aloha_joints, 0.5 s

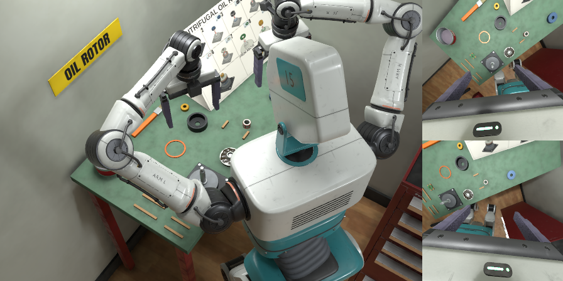R joints 145 29 -106 98 -42 97 -116, 354 -116 1173, 0 0 -100, 0 -100 0, 128. L joints 152 38 -113 105 140 -97 60, 334 168 1172, 0 0 -100, 0 -100 0, 128. Torso joints 329. Base. Camera -480 441 2276, 53 -21 -82, -42 -91 -4
[2.659, 0.666, -1.970, 1.834, 2.440, -1.699, 1.053, 1.00, 2.530, 0.514, -1.856, 1.709, -0.732, 1.697, -2.017, 1.00, 0.329, 0.000, 0.000, 0.000]

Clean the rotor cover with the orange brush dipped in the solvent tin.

[2.660, 0.663, -1.970, 1.833, 2.441, -1.700, 1.054, 1.00, 2.532, 0.518, -1.856, 1.712, -0.733, 1.696, -2.016, 1.00, 0.329, 0.011, 0.001, 0.234]
